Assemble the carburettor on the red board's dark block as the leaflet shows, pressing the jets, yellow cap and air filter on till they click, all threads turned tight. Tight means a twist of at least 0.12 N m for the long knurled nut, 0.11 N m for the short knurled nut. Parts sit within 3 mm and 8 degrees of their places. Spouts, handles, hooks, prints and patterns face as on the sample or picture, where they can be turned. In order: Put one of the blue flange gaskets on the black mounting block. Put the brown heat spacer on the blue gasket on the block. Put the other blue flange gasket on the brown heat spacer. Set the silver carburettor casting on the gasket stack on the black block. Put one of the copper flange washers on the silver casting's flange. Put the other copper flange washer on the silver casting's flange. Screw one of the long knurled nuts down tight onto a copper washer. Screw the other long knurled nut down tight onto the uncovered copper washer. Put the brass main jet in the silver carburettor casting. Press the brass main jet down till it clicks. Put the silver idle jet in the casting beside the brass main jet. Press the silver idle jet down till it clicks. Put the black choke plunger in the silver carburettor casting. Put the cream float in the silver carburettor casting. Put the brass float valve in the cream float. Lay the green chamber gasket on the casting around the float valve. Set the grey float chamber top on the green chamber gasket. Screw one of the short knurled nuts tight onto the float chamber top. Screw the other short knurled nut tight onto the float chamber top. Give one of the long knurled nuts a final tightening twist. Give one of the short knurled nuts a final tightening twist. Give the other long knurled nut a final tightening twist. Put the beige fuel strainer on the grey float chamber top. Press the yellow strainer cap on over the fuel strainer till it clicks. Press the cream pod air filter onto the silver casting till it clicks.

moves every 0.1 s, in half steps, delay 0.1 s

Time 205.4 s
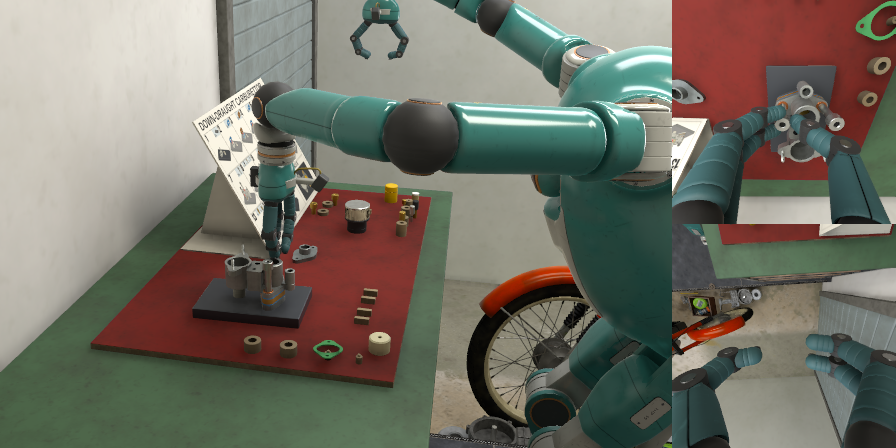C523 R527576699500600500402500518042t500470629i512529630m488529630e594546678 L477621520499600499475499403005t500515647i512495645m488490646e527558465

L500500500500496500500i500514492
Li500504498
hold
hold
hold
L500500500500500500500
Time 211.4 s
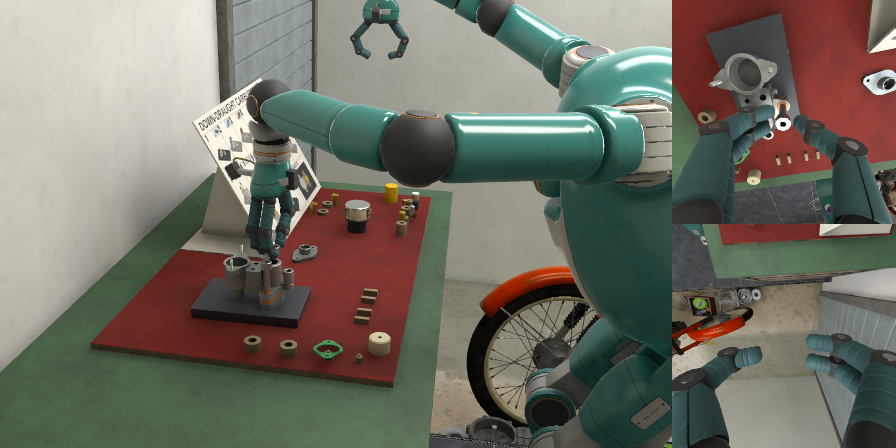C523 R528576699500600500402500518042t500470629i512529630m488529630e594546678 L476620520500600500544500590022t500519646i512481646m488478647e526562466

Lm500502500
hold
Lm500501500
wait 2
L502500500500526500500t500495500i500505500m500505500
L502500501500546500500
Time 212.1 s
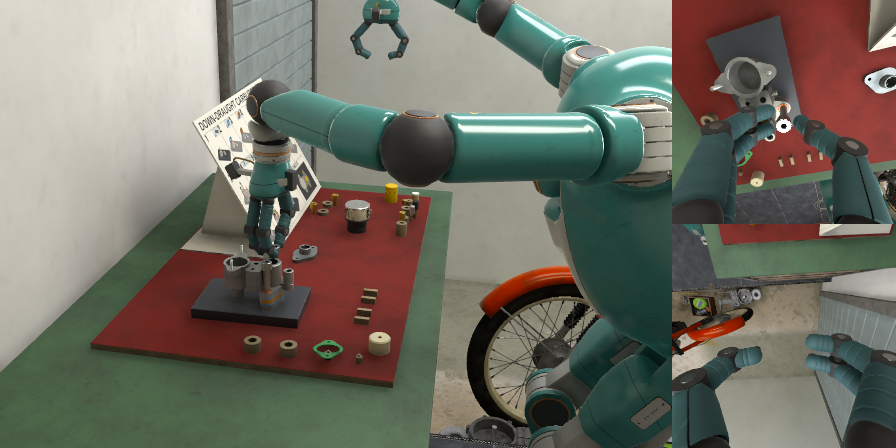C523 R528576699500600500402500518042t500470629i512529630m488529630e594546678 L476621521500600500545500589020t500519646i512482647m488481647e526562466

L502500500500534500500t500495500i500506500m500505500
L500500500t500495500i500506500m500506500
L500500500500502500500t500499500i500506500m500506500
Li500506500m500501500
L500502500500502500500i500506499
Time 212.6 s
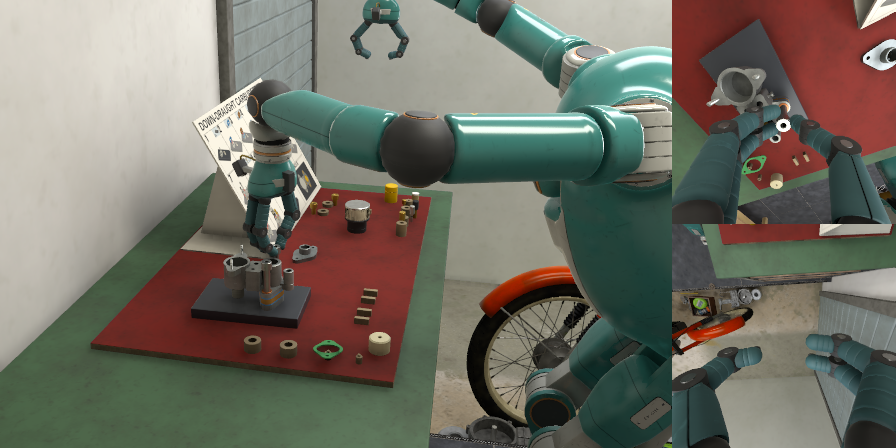C523 R528576699500600500402500518042t500470629i512529630m488529630e594546678 L476621521500600500564500576009t500515646i512489647m488487647e526563466

L500502500500512500500t500497499i500501500m500503499
L500500500500522500500t500488495i500506497m500511496
L500500500500530500500t500479490i500512493m500518492
L500500502500534500500t500477488i500514492m500519491
L500500500500538500500t500481491i500508496m500517493
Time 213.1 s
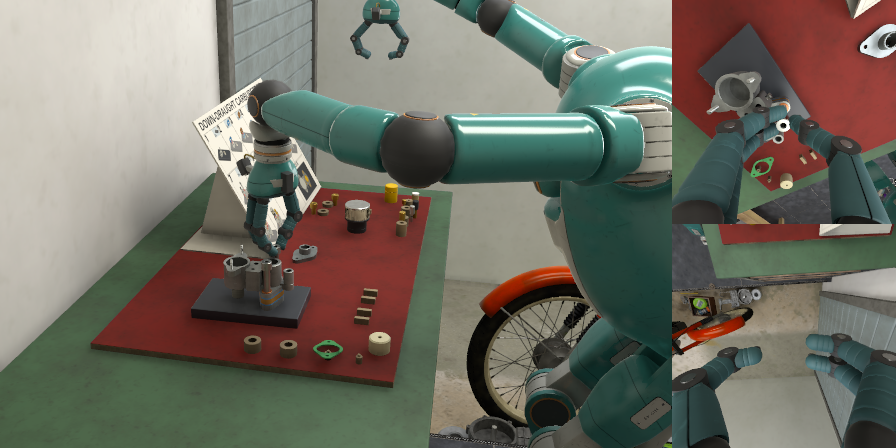C523 R528576699500600500402500518042t500470629i512529630m488529630e594546678 L476621521500600500575500566003t500513645i512497644m488488647e526563466

L500500500500538500500t500480490m500521491
L500500498500538500500t500479489i500505498m500522490
L500500498500538500500t500478488i500506497m500523489
L500500498500538500500
L500500498500536500500
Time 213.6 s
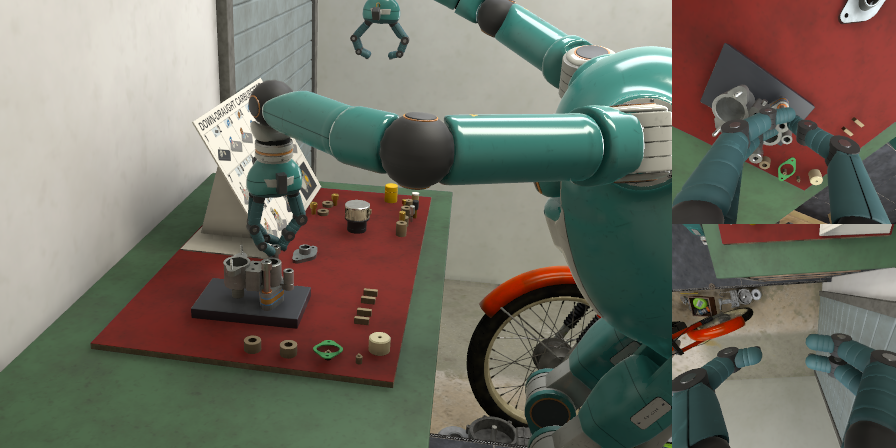C523 R528576699500600500402500518042t500470629i512529630m488529630e594546678 L477621521500600500593500536000t500511645i512504641m488488647e526563466

L498498499500528500500
L498498499500518500500
L498500499500514502500
L498500499502514501500
L498498499502514500500
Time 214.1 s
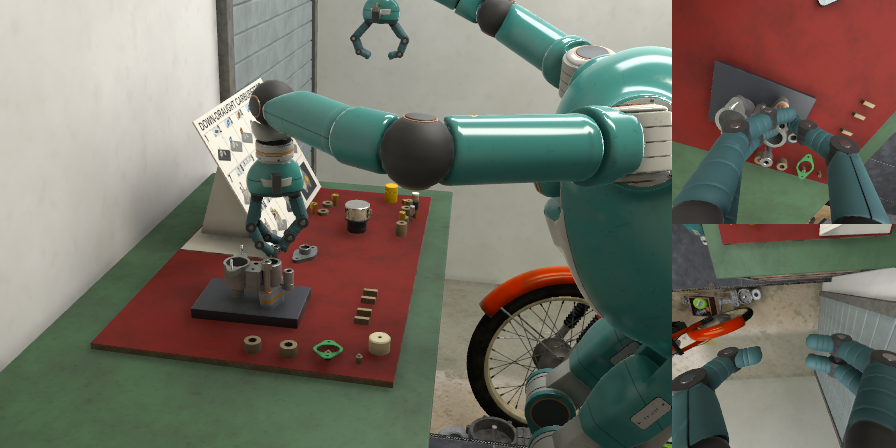C523 R528576699500600500402500518042t500470629i512529630m488529630e594546678 L477621521500600499599500514000t500511645i512504641m488488647e526563466

L498498499500512500500
L498500500500512500500
L498498500500514500500
L498498499500514500500
L498500500500512500500
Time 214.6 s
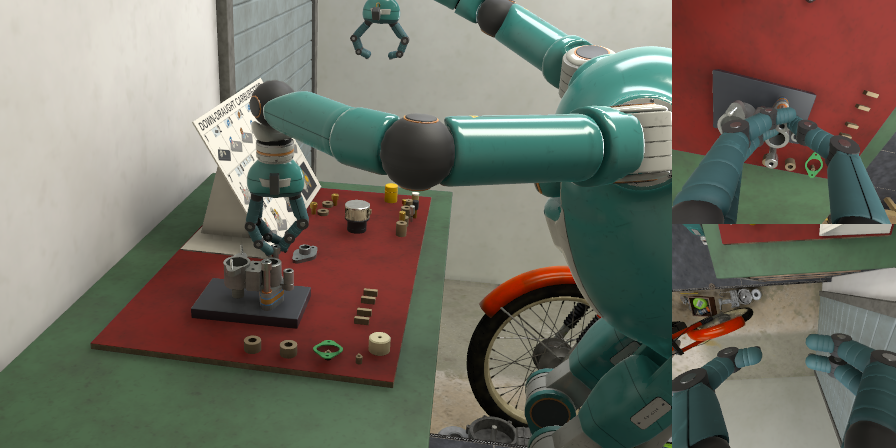C523 R528576699500600500402500518042t500470629i512529630m488529630e594546678 L477621521500600500600500502000t500511645i512504641m488488647e526564465

L498500500500512500500
L498498500502514500500
L500500500500498500500
hold
hold
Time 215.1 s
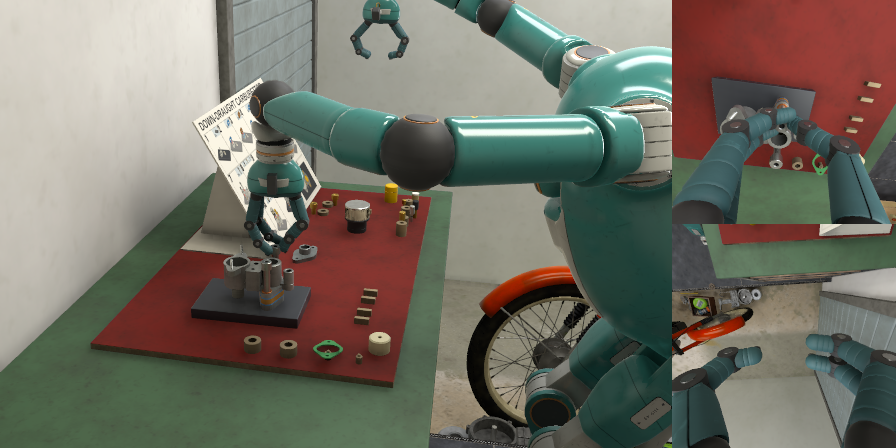C523 R528576699500600500402500518042t500470629i512529630m488529630e594546678 L477621521500600500600500495000t500511645i512504641m488487647e526564465

hold
hold
L500500500500514500500
L500500500500528500500
L500500500500534500500
L500500500502532500500
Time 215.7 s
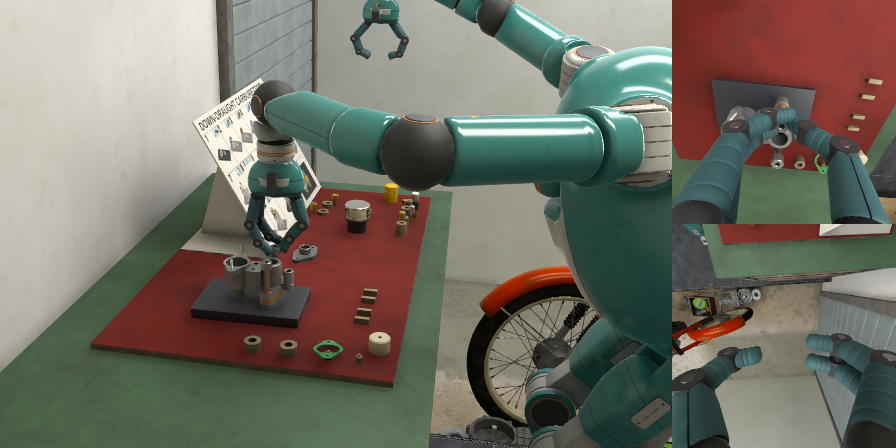C523 R528576699500600500402500518042t500470629i512529630m488529630e594546678 L477621521500600499599500486000t500511645i512504641m488487647e526564465

L500500500502520500500
hold
hold
L498500500500498500500t500484492i500504498m500518492
L498500500500494500500t500494498i500501499m500506498
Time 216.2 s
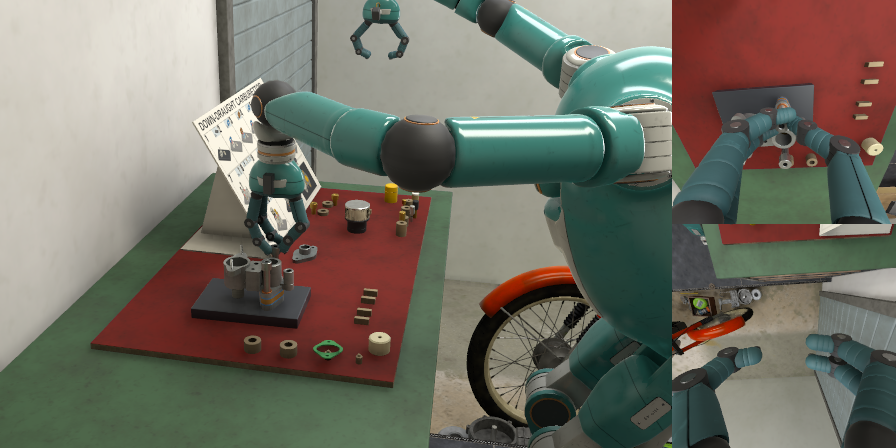C523 R528576699500600500402500518042t500470629i512529630m488529630e594546678 L478621521500600500596500472000t500511645i512504641m488488647e526564465

L498500500500492500500t500501500i500499500m500499500
L498500500500492500500t500502500i500498500m500498500
L500500500500492498500t500503499i500496500m500497500
L500500500500492498500t500504500i500495501m500495500
L500500500500494500500t500507500i500485504m500493500
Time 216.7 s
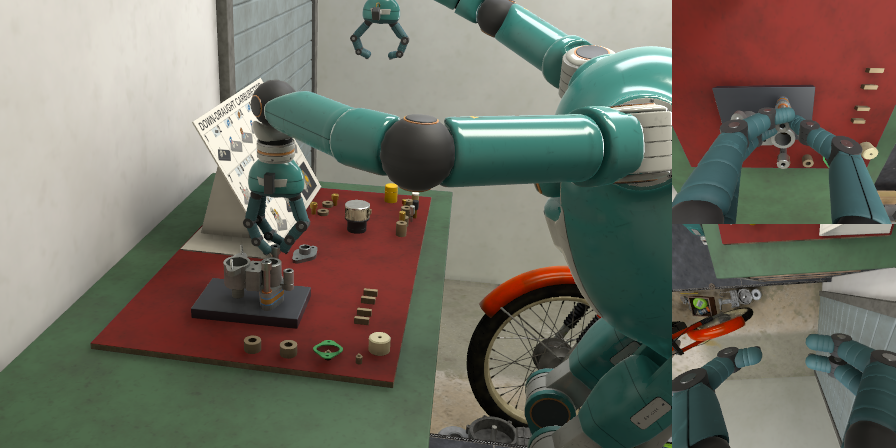C523 R528576699500600500402500518042t500470629i512529630m488529630e594546678 L477621521500600499598500479002t500514645i512503641m488486647e526564465

Li500484504m500495499
Lt500503500i500485504m500499499
L500500500i500490503
L500496500
L499480504m500501500
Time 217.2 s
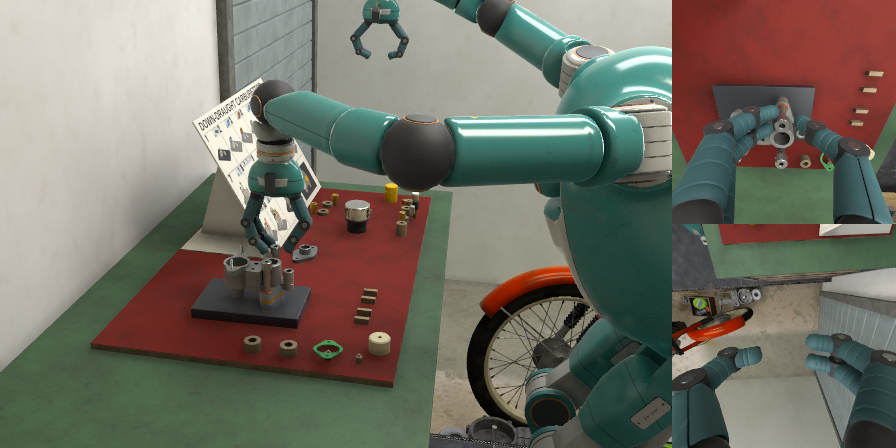C523 R528576699500600500402500518042t500470629i512529630m488529630e594546678 L477621521500600499598500481020t500520645i512485646m488481646e526564465

L499466513
L500476543i500499500
L504494575
L517506593500502500500
L533510593
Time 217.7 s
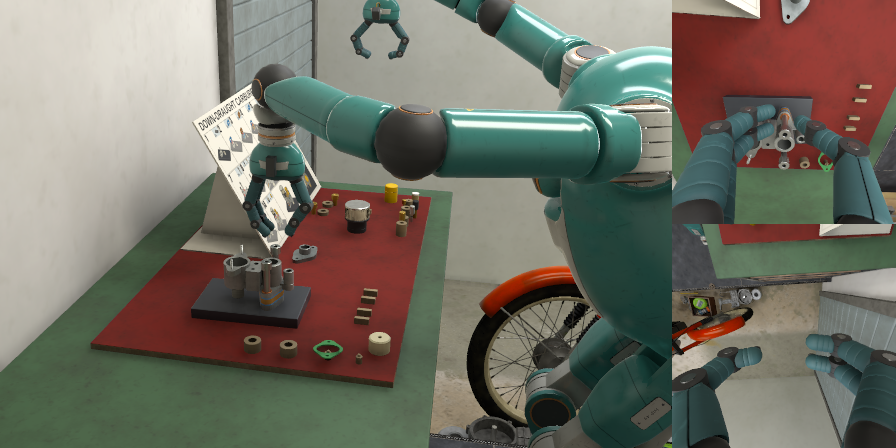C523 R528576699500600500402500518042t500470629i512529630m488529630e594546678 L477616530500600500598500481021t500520645i512482647m488481646e524562473

L553512582
L567510572
L573510569
L573510570
L575512570502502500500
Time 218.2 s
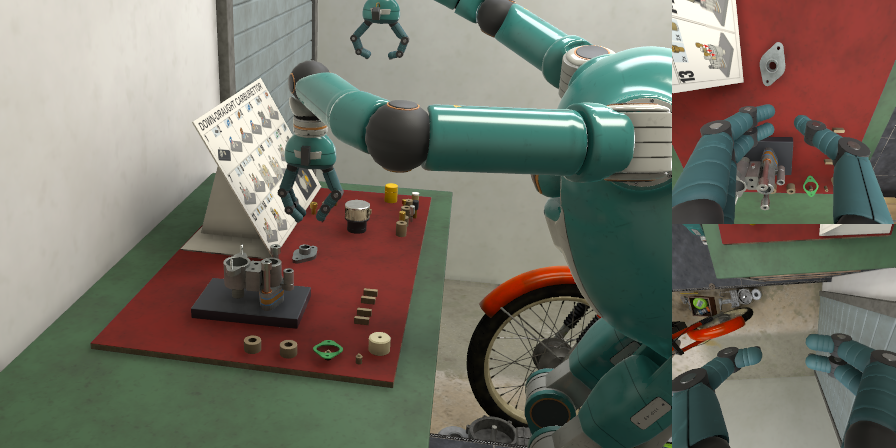C523 R528576699500600500402500518042t500470629i512529630m488529630e594546678 L492619552500600499598500480021t500520645i512482647m488482646e522564485

L574512566
L574510566
L573510569e503500555
L573510569
L575510568
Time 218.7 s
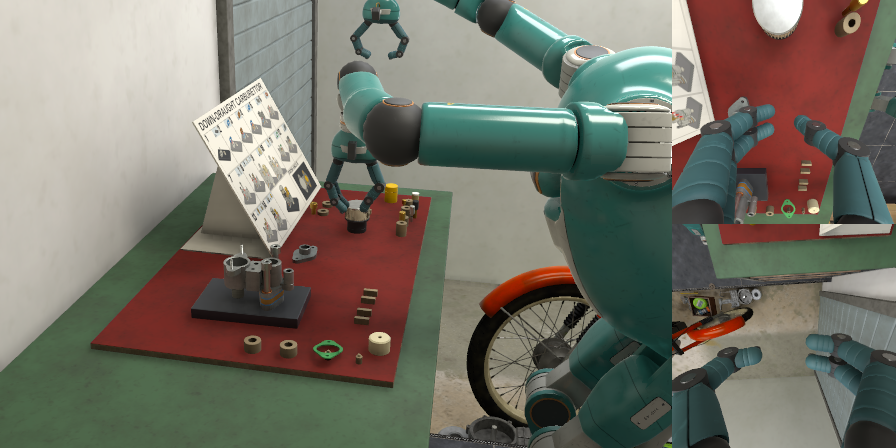C523 R528576699500600500402500518042t500470629i512529630m488529630e594546678 L512622571500600500598500480021t500520645i512482647m488482646e522565498

L575512568
L575510568
L570510565500502500500
L561512557
L540522535
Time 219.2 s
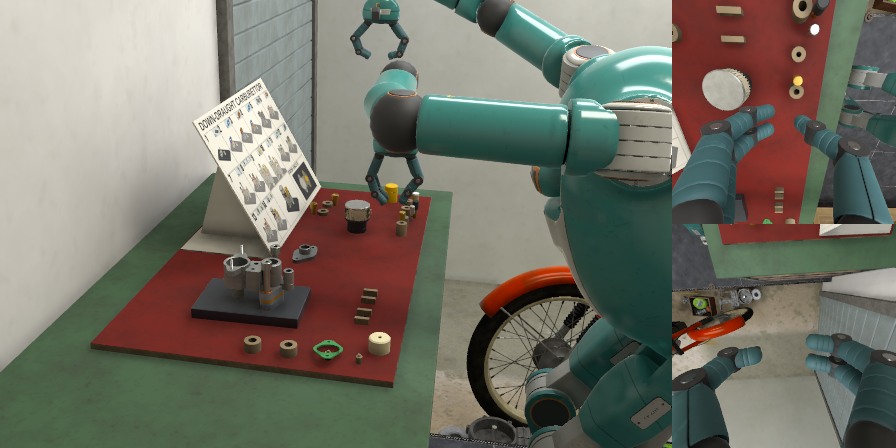C523 R528576699500600500402500518042t500470629i512529630m488529630e594546678 L532625590500600500598500479021t500520645i512482647m488482646e526567516

L516528517
L505518505501500498500
L500506500
hold
L500500500
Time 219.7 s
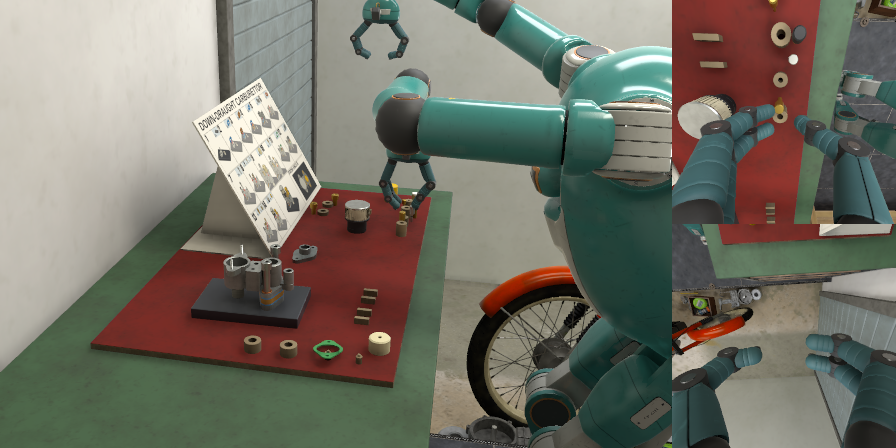C523 R527576699500600500402500518042t500470629i512529630m488529630e594546678 L537629595500600500598500479021t500520645i512482647m488482646e528569521

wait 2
L494506500
L490514500
L492520500
L498524500
L500524500
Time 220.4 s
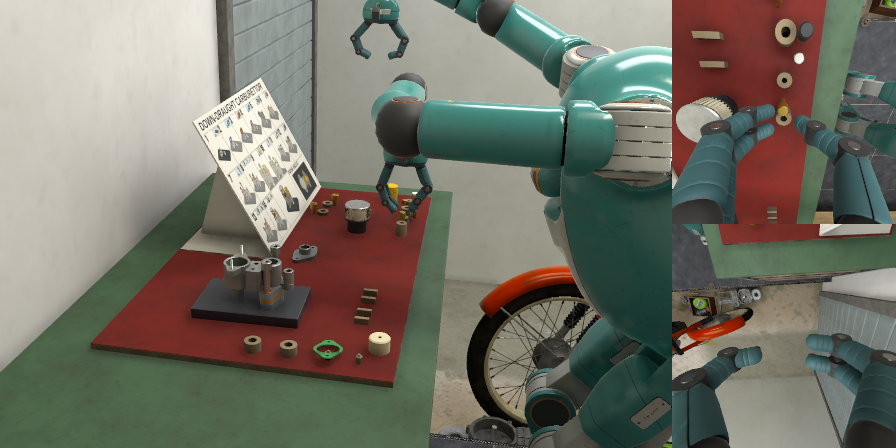C523 R528576699500600500402500518042t500470629i512529630m488529630e594546678 L536632595501600500598499479021t500520645i512482647m488482646e528571521

L500520500
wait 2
L500500500
hold
Lt500497500i500504500m500503500
Lt500496500i500505500m500504500
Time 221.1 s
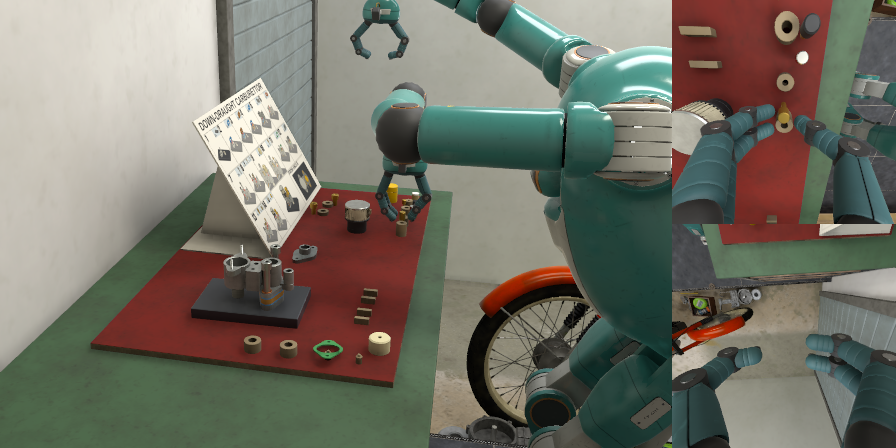C523 R528576699500600500402500518042t500470629i512529630m488529630e594546678 L536636595501600500598500479021t500520645i512482647m488482646e528573521

Lm500504500
Lt500496500i500505500m500504500
Lt500496500i500505500m500504500
Lt500496500i500505500m500504500
Lt500496500i500505500m500504500
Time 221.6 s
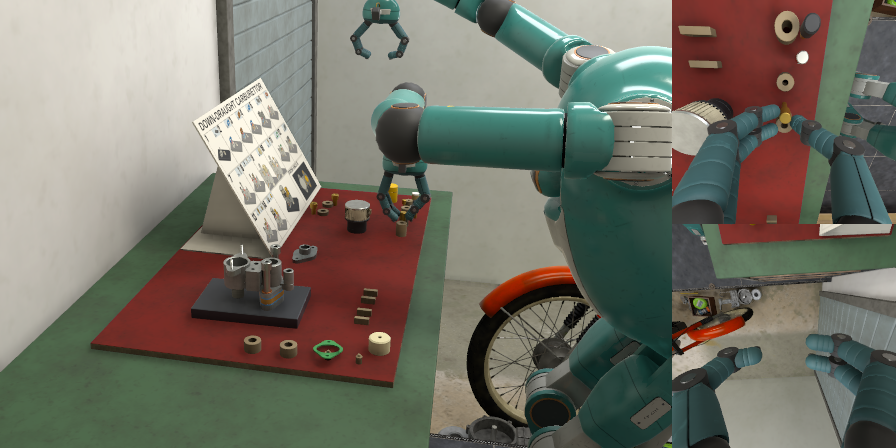C523 R528576699500600500402500518042t500470629i512529630m488529630e594546678 L536636595501600500598500479010t500515645i512488647m488487646e528573521

Lt500501500i500500499m500504500
Li500500499m500504500
Lm500505500
Lm500505500
Lt500498499i500502499m500500499
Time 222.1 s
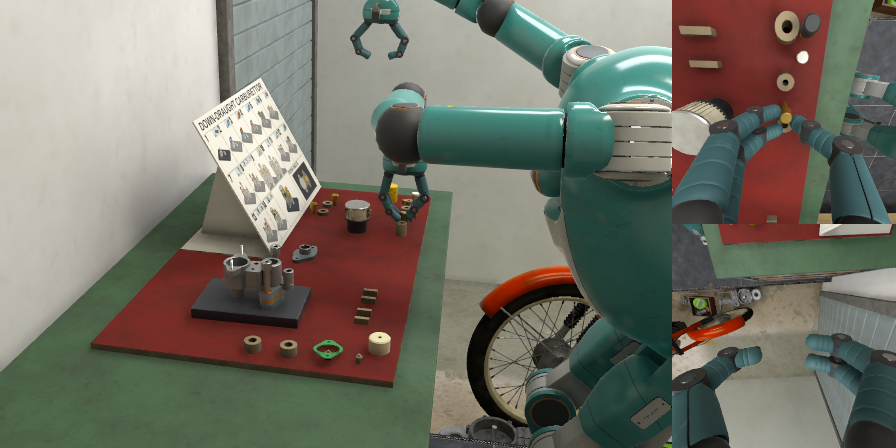C523 R528576699500600500402500518042t500470629i512529630m488529630e594546678 L536636595501600500598500479007t500515645i512488647m488492646e528573521

Lt500494498i500504498m500502498
Li500505498
Lt500496499i500504499m500501500
hold
hold
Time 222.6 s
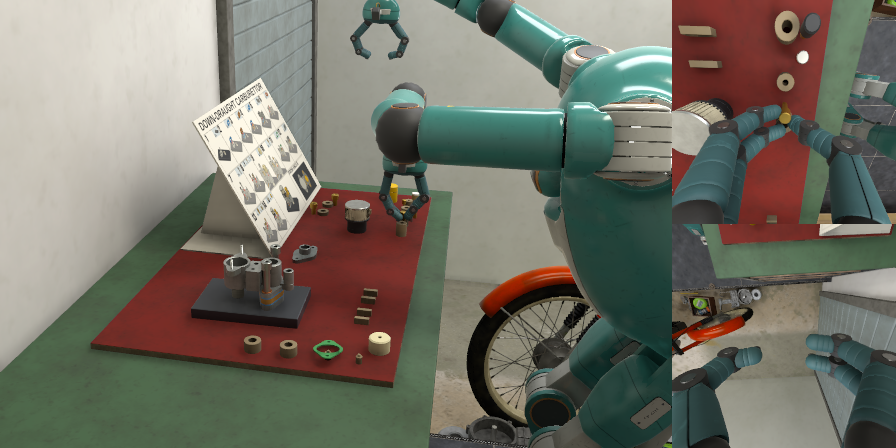C523 R528576699500600500402500518042t500470629i512529630m488529630e594546678 L536636595501600500598500479003t500513645i512489646m488495645e528573521

L500478500i500505498
L500452500t500497499
L500426500i500506498
L497408497m500501499
L489400488
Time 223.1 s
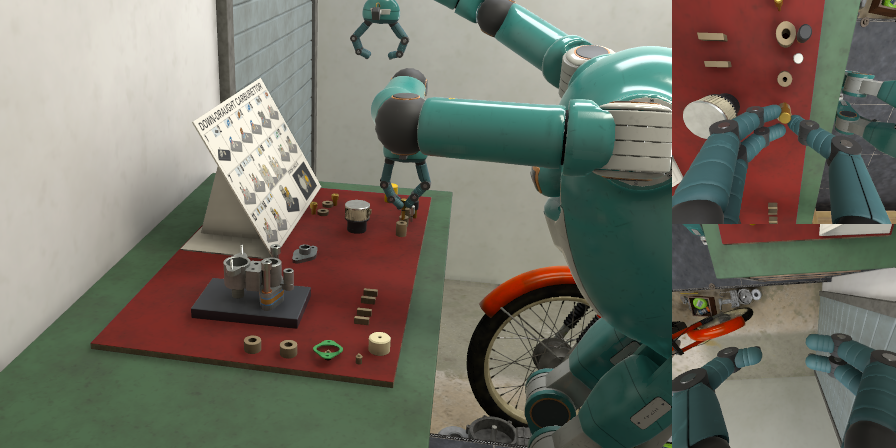C523 R528576699500600500402500518042t500470629i512529630m488529630e594546678 L536627595500600500598500478003t500513645i512489646m488495646e528568521

L477408473498498500500
L456436449498496500500
L441466430500494500500
L432490418500492500500
L428498417500492500500
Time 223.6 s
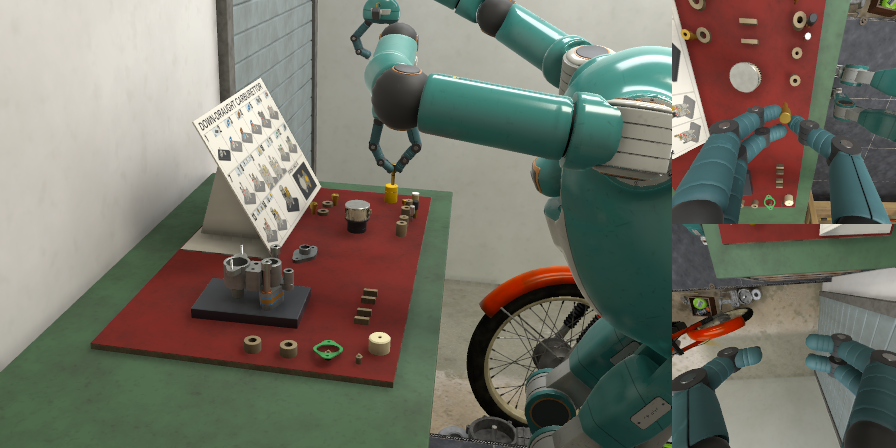C523 R528576699500600500402500518042t500470629i512529630m488529630e594546678 L527607585500600500598500481003t500513645i512489647m488496645e525557511

L428500419500492500500
L430500418498492500500
L430500418498494500500
L430500418500494500500
L430500418500492500500
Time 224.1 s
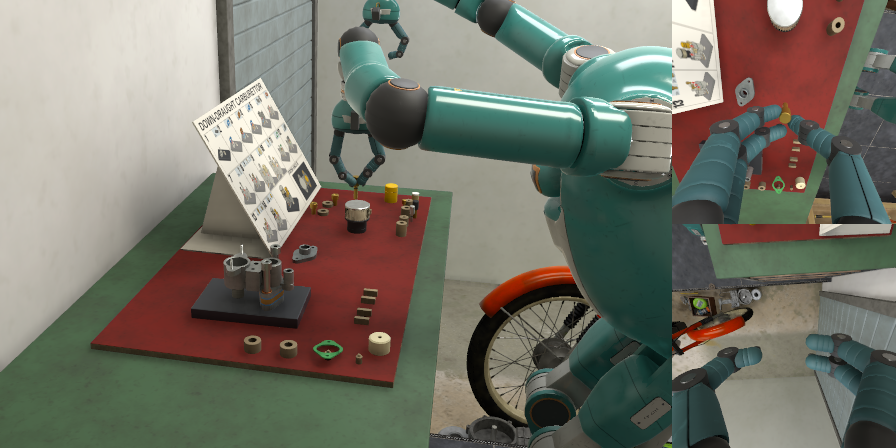C523 R528576699500600500402500518042t500470629i512529630m488529630e594546678 L508606562500600500599500488003t500513645i512489647m488496645e522558490

L430502418498492500500
L430500418498492500500
L430500418500492500500
L430500418500492502500
L428500417499494502500
